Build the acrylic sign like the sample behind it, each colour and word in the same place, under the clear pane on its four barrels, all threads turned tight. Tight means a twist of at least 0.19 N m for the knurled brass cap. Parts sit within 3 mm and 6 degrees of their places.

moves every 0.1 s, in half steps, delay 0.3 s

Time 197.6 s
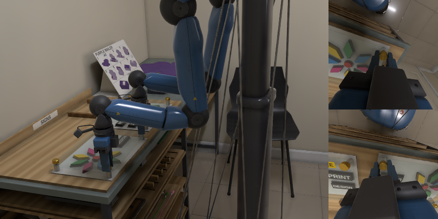C521 R470667627500600500505500400024e546621649 L445666550500600500486500401024e523622557

L502500501500502500504
hold
R500500500500500500504
hold
R500500500500508500500 L502500501500508500500
R500500500500550500500 L502500501500550500500
R500500500500594500500 L502500501500596500500
R500500500500614500500 L502500501500616500500
R500500500500618500500 L502500501500620500500
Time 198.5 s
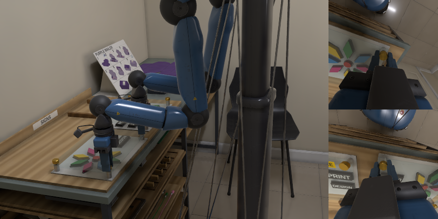C521 R470667627500600500503500400024e546621649 L445666550500600500484500401024e523622557

R500500500500618500500 L502500501500620500500
R500500500500618500500 L500500500500620500500
R500500500500618500500 L500500500500622500500
R499500498500618500500 L500500500500620500500
R499500498500618500500 L500500500500618500500
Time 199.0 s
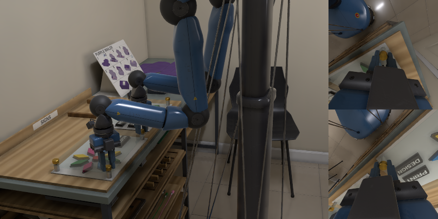C521 R470667627500600500417500445024e546621649 L445666550500600500408500461024e523622557

R499500498500618500500 L500500500500618500500
R499500498500618500500 L498500501500618500500
R499500498500618500500 L498500501500618500500
R499500498500618500500 L498500501500618500500
R499500498500618500500 L498500501500618500500
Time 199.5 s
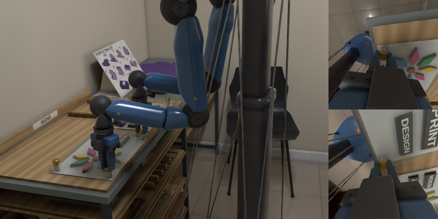C521 R471667627500600500414500551024e546621649 L445666550500600500426500567024e523622557

R498500499500618500500 L498500501500620500500
R498500501500618500500 L499500502500620500500
R498500501500618500500 L499500502500618500500
R498500501500618500500 L499500502500618500500
R498500501500618500500 L499500502500618500500
